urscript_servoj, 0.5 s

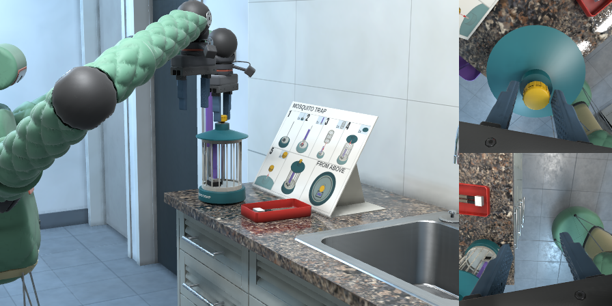R joints 148 60 -112 116 -53 104 -63, 553 -325 318, 0 0 -100, -89 -46 0, 60. L joints 122 21 -96 94 -60 93 27, 698 -72 248, 0 0 -100, -72 -69 0, 42. Torso joints 500. Base. Camera 127 -2059 524, 28 94 -18, 96 -29 0
servoj([2.5749, 1.0500, -1.9527, 2.0169, -0.9274, 1.8228, -1.0995]) # right
rq_move(115) # right
servoj([2.1363, 0.3582, -1.6789, 1.6448, -1.0439, 1.6267, 0.4633]) # left
rq_move(158) # left
set_torso([0.500])
set_base([0.000, 0.000, 0.0000])

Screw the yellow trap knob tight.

servoj([2.2868, 0.3275, -1.8768, 1.6429, -0.9070, 1.4973, 1.5649]) # left
set_base([0.000, 0.000, 0.0001])
